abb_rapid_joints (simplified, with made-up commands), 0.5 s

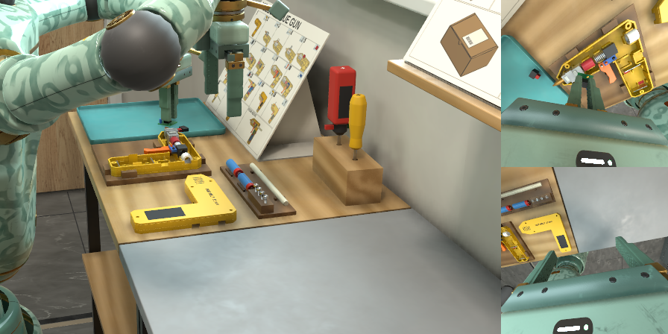R joints 146 57 -100 115 -106 128 -167, 441 -262 261, 0 1 -100, 0 -100 -1, 110. L joints 110 49 -89 122 -123 113 -11, 461 195 92, 0 1 -100, -73 -68 -1, 11. Torso joints 178. Base. Camera 95 -1418 616, 30 88 -36, 95 -32 2
T_ROB_R: MoveAbsJ [146.1,57.2,-100.0,114.5,-106.1,127.7,-166.9], v10, fine, tool0;
T_ROB_R: g_MoveTo 110.0;
T_ROB_L: MoveAbsJ [110.2,49.3,-89.1,121.8,-123.2,112.8,-11.5], v10, fine, tool0;
T_ROB_L: g_MoveTo 11.4;
Set_torso [178.1];
Set_base [0.0,0.0,0.0];

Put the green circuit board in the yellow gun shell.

T_ROB_L: MoveAbsJ [110.4,36.3,-91.3,124.9,-121.8,108.4,-28.2], v200, fine, tool0;
T_ROB_L: g_MoveTo 9.5;
Set_base [0.2,-0.1,0.0];
